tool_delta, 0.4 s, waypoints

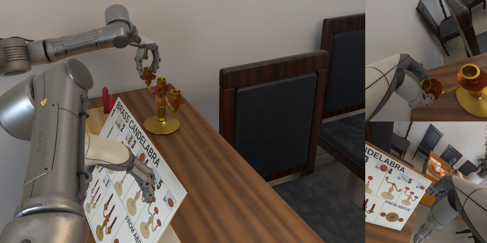R -116 517 573, 1 100 0, 97 -1 25, 104, tips 9 -10 133, 25 112 135, 7 113 135, -11 113 131. L -110 630 1346, 0 100 -1, -68 -1 -73, 33, tips 14 -26 134, 26 -75 135, 7 -76 135, -11 -46 60. Base. Camera 806, 1 53 85, 100 -2 0

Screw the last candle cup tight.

R500500500 L500500500502499408501t500500500i500500500m500500501r500502510 B500500500
